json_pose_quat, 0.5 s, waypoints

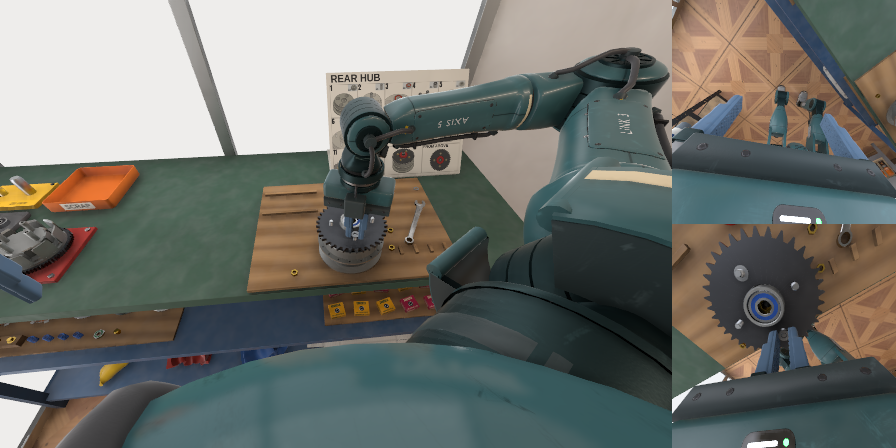R 325 -279 121, 0 0 -100, -79 -61 0, 14. L 377 177 261, 0 0 -100, 0 -100 0, 110. Base. Head -38 47. Camera 92 -49 484, 54 -42 -73, -61 -79 0
{"right": {"position": [0.325, -0.279, 0.121], "rotation": [0.000, -0.898, 0.441, 0.000], "gripper": 0.014}, "left": {"position": [0.377, 0.177, 0.261], "rotation": [0.000, 1.000, 0.001, 0.000], "gripper": 0.110}, "base": [0.000, 0.000, 0.000], "head": [-0.662, 0.814]}

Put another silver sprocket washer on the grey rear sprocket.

{"right": {"position": [0.326, -0.279, 0.109], "gripper": 0.000}, "head": [-0.659, 0.813]}
